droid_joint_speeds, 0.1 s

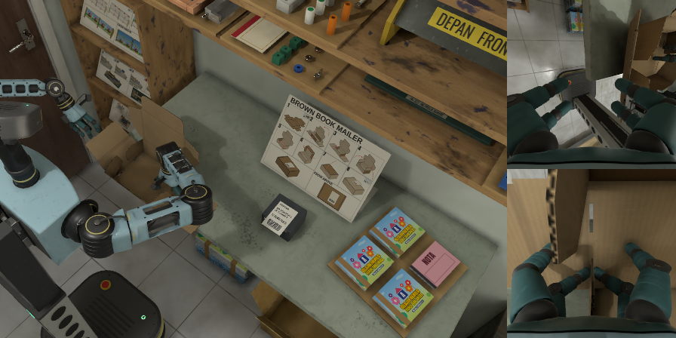R joints 82 31 -107 96 83 -71 -24, 443 -97 16, -3 0 -100, -1 100 0, 91, tips 21 -53 131, 19 54 132, -19 7 126, -19 -7 125. L joints 88 83 -109 109 -65 55 -80, 412 287 77, 7 -53 -84, -3 -85 53, 58, tips 19 37 119, 19 -37 119, -19 -36 119, -19 36 119. Torso joints 776. Base. Camera -183 -880 1541, 48 33 -82, 61 -79 4

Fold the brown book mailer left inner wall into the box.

[-0.01, 0.00, 0.00, -0.01, -0.01, 0.01, 0.00, 0.32, 0.000, 0.000, 0.000, 0.000, 0.000, 0.000, 0.000, 0.000, 0.000, 0.000, 0.000, 0.000, 0.23, -0.29, -0.38, 0.13, -0.01, -0.33, 0.25, 0.49, 0.000, 0.000, 0.000, 0.000, 0.000, 0.000, 0.000, 0.000, 0.000, 0.000, 0.000, 0.000, 0.005, 0.000, 0.000, 0.00]
